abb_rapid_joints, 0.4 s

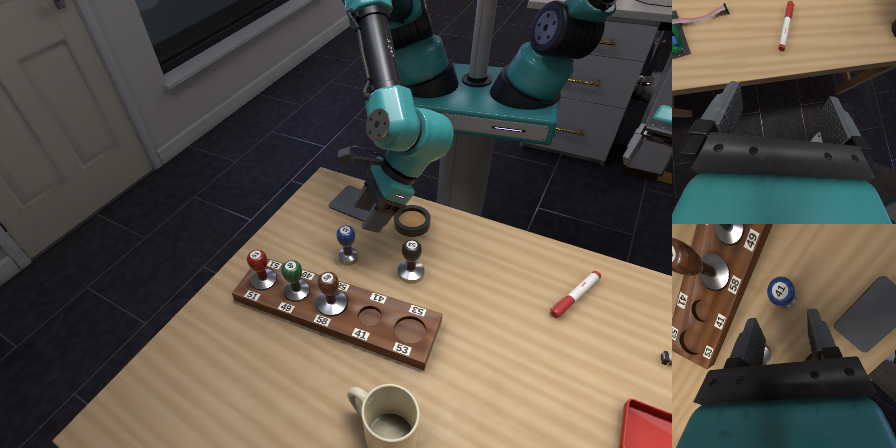R joints -16 54 76 118 -61 105, 715 -85 114, 31 -45 -83, -82 -57 0, 53. L joints 33 15 123 89 28 32, 481 403 156, 74 -30 -60, -43 -90 -8, 94. Camera 1308 152 716, -64 -33 -70, -38 92 -9
T_ROB_R: MoveAbsJ [-16.1,54.0,76.3,118.1,-60.8,105.4], vmax, fine, tool0;
T_ROB_R: g_MoveTo 53.5;
T_ROB_L: MoveAbsJ [33.4,15.3,123.3,88.7,28.0,31.8], vmax, fine, tool0;
T_ROB_L: g_MoveTo 94.0;

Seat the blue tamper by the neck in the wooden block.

T_ROB_R: MoveAbsJ [-16.0,54.4,76.4,118.0,-60.4,106.0], vmax, fine, tool0;
